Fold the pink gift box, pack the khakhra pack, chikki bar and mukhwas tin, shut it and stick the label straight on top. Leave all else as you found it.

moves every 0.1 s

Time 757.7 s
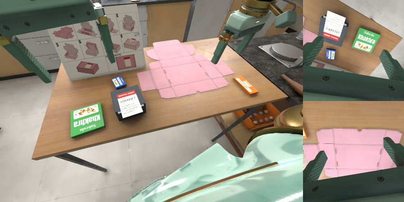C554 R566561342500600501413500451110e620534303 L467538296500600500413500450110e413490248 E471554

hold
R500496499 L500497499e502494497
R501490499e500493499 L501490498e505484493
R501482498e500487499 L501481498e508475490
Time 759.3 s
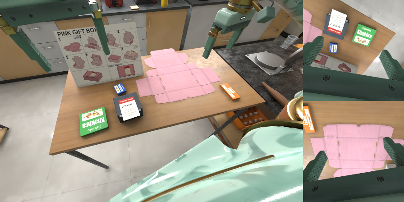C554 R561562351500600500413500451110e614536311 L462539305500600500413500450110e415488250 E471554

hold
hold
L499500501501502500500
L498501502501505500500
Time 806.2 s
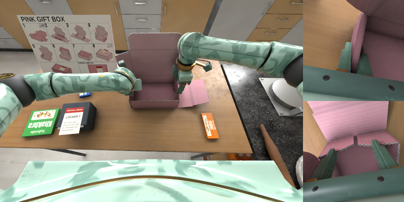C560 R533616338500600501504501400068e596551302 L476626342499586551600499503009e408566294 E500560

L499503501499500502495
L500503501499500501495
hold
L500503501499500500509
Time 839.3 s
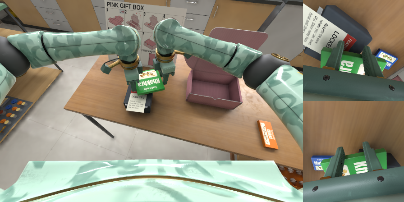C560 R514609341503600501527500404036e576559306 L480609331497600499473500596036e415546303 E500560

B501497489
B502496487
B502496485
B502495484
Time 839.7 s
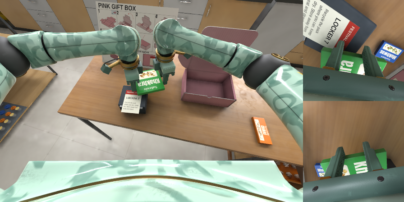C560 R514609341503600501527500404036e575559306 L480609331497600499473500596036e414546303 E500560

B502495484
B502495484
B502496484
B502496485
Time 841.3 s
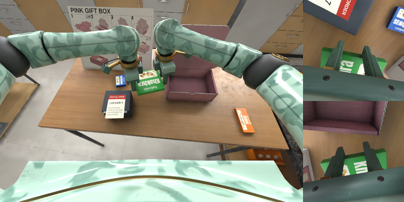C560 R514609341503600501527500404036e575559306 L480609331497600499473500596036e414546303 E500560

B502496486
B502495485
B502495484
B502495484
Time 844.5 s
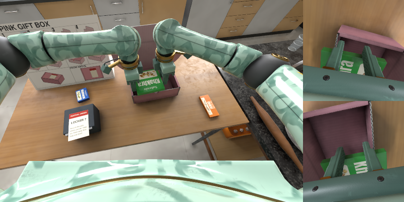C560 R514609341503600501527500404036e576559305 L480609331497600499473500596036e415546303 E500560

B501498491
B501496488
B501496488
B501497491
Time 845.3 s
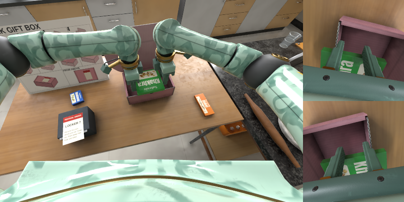C560 R514609341503600501527500404036e576559306 L480609331497600499473500596036e415546303 E500560

hold
R492498515 L503497519
R490498531499499502500 L502497535
R491498522 L503499527
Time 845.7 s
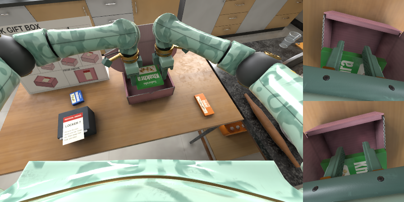C560 R513609349503600500527499404036e571558306 L479609340497600499473500596036e418547304 E500560

R493498505
hold
hold
hold
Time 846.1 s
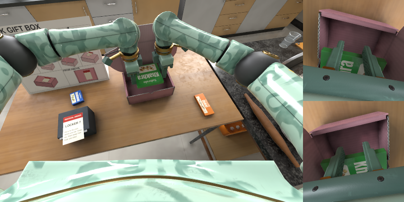C560 R513608350503600501527500404036e570558307 L479609341497600499473500596036e419547305 E500560

R494506495 L506504500
R494513493 L506512498
R494521493 L506520498
R494528495 L506527499
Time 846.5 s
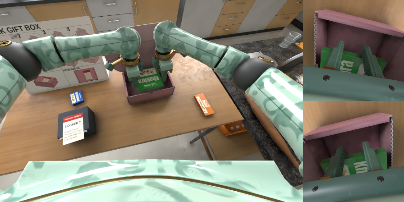C560 R514616350503600501526500404036e570561306 L479616340497600499473500596036e419550304 E500560

R493531496 L505530500
R493530496 L505529500
R493525495 L505525499
R493520495 L505519500
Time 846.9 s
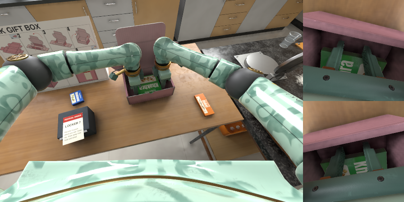C560 R514629349503600501527500404036e568568303 L479629340497600499473500596036e421558302 E500560

R493513496 L506512500
R494507497 L505506500
R495501497499498503500 L503501500501499497500
R498498498499499504500 L501499499
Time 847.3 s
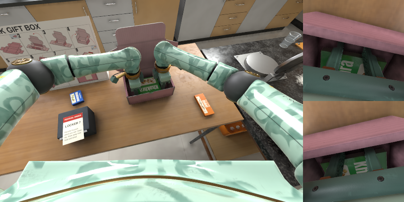C560 R513632349502600500527500404036e567570302 L479632339498600499473500596036e421561301 E500560

R501495499 L498496499
R504491500 L495492499
R505483500500499500500 L495487499
R503473500 L497483499
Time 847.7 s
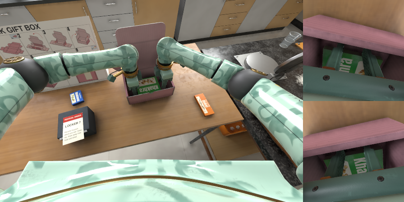C560 R515626349500600500528500404036e570569302 L477628339499600500472500596036e418559301 E500560

R502458500 L499474499
R505449498500503500538 L499467499
R518459490500514500500 L498464499
R531476481499526500500 L496465498500500500494
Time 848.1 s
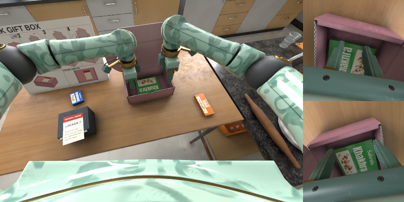C560 R521608347500600501514501401074e578559305 L477614339500600500472500596036e416552302 E500560

R539489475499533500500 L490470495500500499500
R541497474499535500500 L481476492500500498500
R540500473499536500500 L473483488500500498500
R540500473499536500500 L470488486500500497500
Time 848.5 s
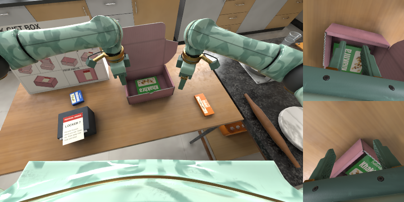C560 R538607336499600501462501408074e598555299 L467604335503600501472500596030e405545299 E500560

R541500473499536500500 L470490486501500497500
R541500473499537500500 L469490486501500497500
R541501473499537500500 L469490486500500498500
R540503474500536500500 L469490486500500498500
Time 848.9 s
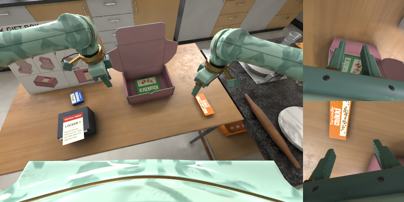C560 R554607326499600502423500436074e616551287 L455600329507600502472500596030e391543290 E500560

R536515479500532500500 L470490487500500497500
R529528484499526500500 L471491487500500497500
R516531493499515500500 L476493490500500498500
R504527501500505500500 L483495492500500499500
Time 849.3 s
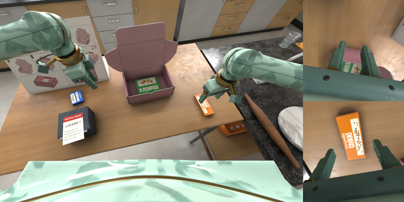C560 R566618320499600502405500470074e625553276 L442596323511599503472500596030e380542278 E500560

R500516502 L491497496
R500505501 L497499499
hold
hold
R500507502500500500496e498507500
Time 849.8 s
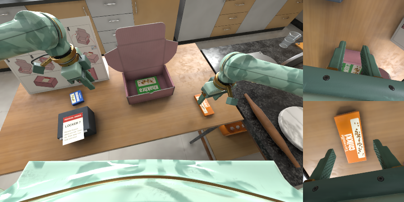C560 R566621321499600502405500470074e624555276 L441596323511599503472500596030e378541276 E500560

R500515504
R500518503
R500518500
R500516499
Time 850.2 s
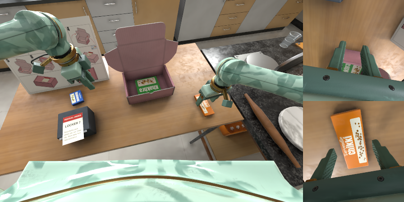C560 R566629322499600501404500470070e622559276 L441595323511599503472500596030e378541276 E500560

R500512499500501500497
R500506500
R500501500500500500497
hold
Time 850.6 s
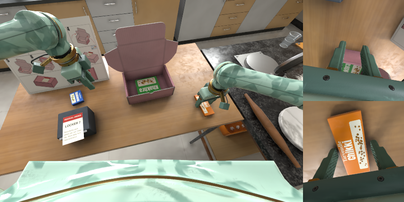C560 R566632322499600501404500471064e622561277 L441595323511599503472500596030e378541276 E500560

R500499499501500500497
hold
R500500500500500500497
hold
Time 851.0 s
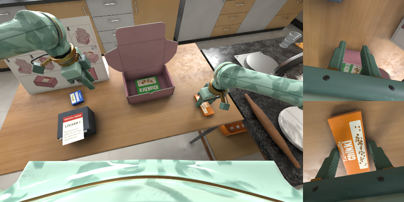C560 R566632322499600502404500471058e622561276 L441595323511599503472500596030e378541276 E500560

R500499500500500500497
hold
R500499499500500500497
R500500499
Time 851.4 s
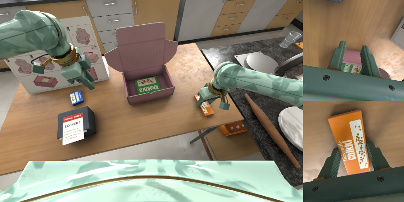C560 R566632322499600502404500471052e622560276 L441595323511599503472500596030e378541276 E500560

R500500500500500500497
hold
R500500500500500500497
hold
R500498500
R500487500
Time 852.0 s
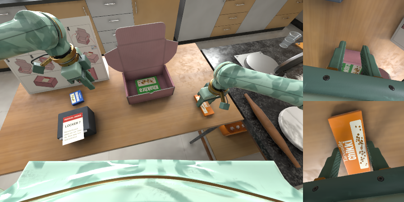C560 R566632322499600502404500471050e622560276 L441595323511599503472500596030e378541276 E500560

R500473499
R500458496
R497448494
R481456499
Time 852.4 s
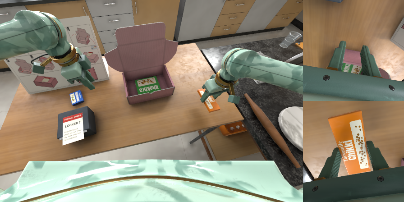C560 R566618321499600502404500471050e624553277 L441595323511599503472500596030e378541276 E500560

R463470507
R450485514
R445495517
R444499518
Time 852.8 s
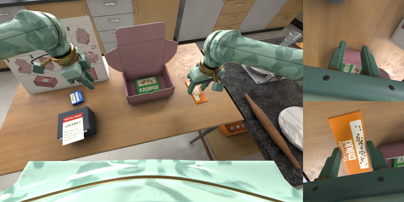C560 R545607326499600502404500471050e611551292 L441595323511599503472500596030e378541276 E500560

R444500517
R443500518
R443500518
R444499518501501500500
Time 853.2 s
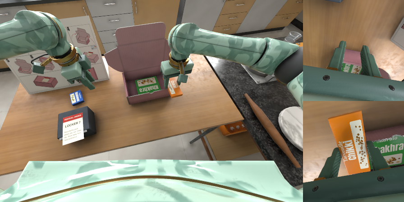C560 R520607333500600501404500471050e588551305 L441595323511599503472500596030e378541276 E500560

R443499518e443503514
R443500518
R446500517
R456499514
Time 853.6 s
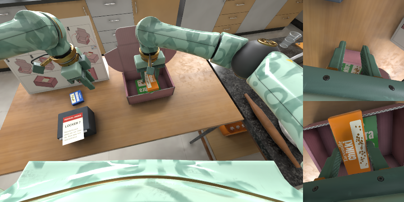C560 R496607340500600501404500472050e561551309 L441595323511599503472500596030e378541276 E500560

R468499510
R484500506
R496500502
hold
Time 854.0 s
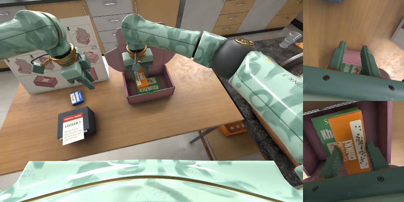C560 R487607343500600501404500472050e551551308 L441595323511599503472500596030e378541276 E500560

hold
R500516500
R499533501
R500539500
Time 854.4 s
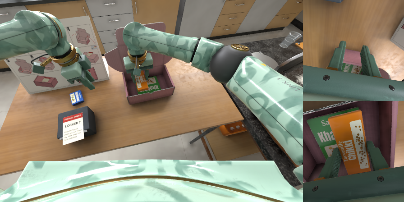C560 R487614343500600501404500472050e550555307 L441595323511599503472500596030e378541276 E500560

R501536500
R500528499501500501500
R500518499501500501513
R500509500
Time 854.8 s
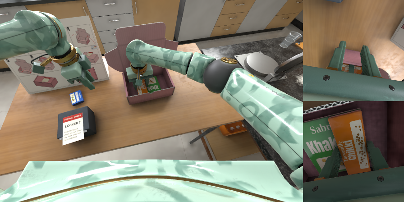C560 R487627343499600502404500472050e549562304 L441595323511599503472500596030e378541276 E500560

R500503500500500500500
hold
hold
hold
R500497500 L500500499500499500540
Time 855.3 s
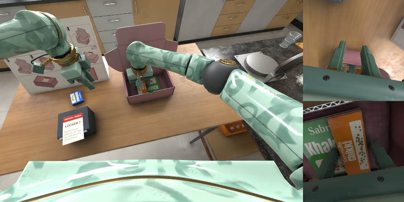C560 R487628343499600502404500472063e548562304 L441595323511599503472500596030e378541276 E500560

R500487499 L496501499500494500540
R500475499 L491502500499487500531
R501461500 L486503501499480500500
R502452497500499500500 L482505501499474501500
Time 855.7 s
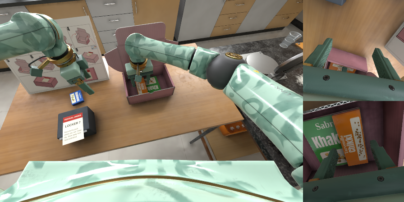C560 R487618343499600502404499472063e550557306 L437596323510599504455501589079e376541274 E500560

R508455484500494500500 L480506500498471501500
R516464469500489500500 L480506501498471501500
R524473461500485500500 L481505501498472501500
R530480461499481501497 L481505501498472501500
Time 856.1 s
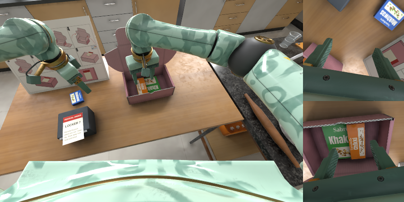C560 R492602335498600503408499461063e564549309 L429599323507600505424502565079e374540269 E500560

R539485474499474501500 L480505501499471501500
R547488489500468502497 L480506501499471501500
R549493506500467502500 L480506501498472501500
R549497518500468501497e538513485 L481506501498472501500
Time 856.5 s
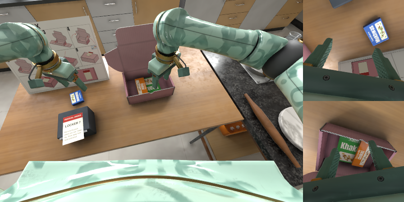C560 R512596328493600503436498423057e585550306 L419602324504600505402503521079e372540266 E500560

R548499525500468501500e531515484 L480506501498471501500
R546500528501469502497 L480507501498471501500
R546500529501470502500 L480509501499472501500
R546500529501471502497 L481513502499473501500
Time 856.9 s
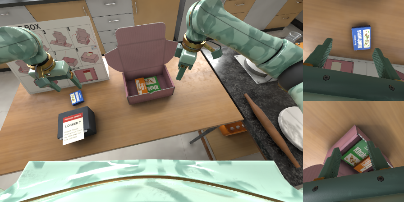C560 R533596340490599499479497402051e597556300 L410606324501600503403502477079e370540263 E500560

R545500529502470502500 L482523503498476501500
R544500528502471501497 L486531504499481501500
R536500523502476501500 L492530505500489501500
R525500515502483501497 L497523504
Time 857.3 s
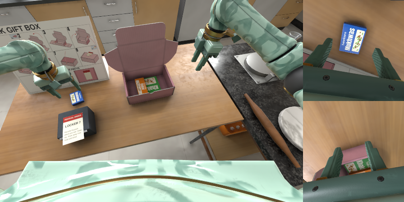C560 R551596352488599496520499402045e600557297 L404618326499600501414500450079e372544264 E500560

R513500508501491500500 L499512501
R504499502500497500497
L500500500
R500499500501501499497
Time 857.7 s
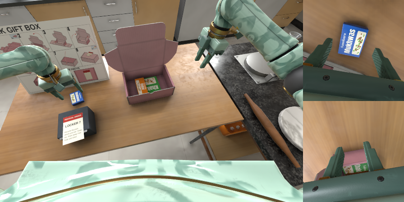C560 R555596354488599496529499404039e600557297 L404621327499600501414500450079e372545265 E500560

R500500500
R500500499500500500497
L500500500500500500496
L500507502
